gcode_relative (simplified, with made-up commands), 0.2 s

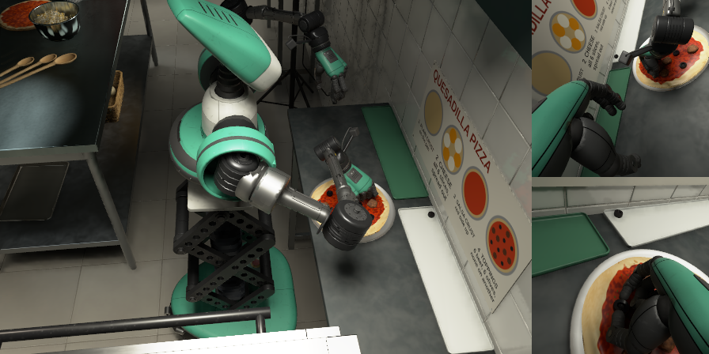R 424 -41 9, 25 23 -94, 65 -76 -1, 7, tips 17 30 106, 18 61 108, 7 43 73, -10 40 65, -21 39 58. L 330 190 236, 1 1 -100, -59 81 0, 62, tips 15 -8 124, 24 -85 125, 6 -86 125, -9 -40 66, -21 -39 59. Base. Camera 32 -1015 1162, 6 68 -73, 100 -9 -1

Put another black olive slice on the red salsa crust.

T1 G91 G1 X0.0 Y-0.7 Z1.5 A0.0 B0.0 C0.0 S14.4
T1 M100 (thumb) 0.0 -5.2 1.0
T1 M100 (index) -1.0 7.1 0.9
T1 M100 (ring) 0.0 0.0 0.9
T1 M100 (little) -0.2 0.0 0.9
T2 G91 G1 X0.0 Y0.0 Z0.0 A0.0 B0.0 C0.0 S61.9
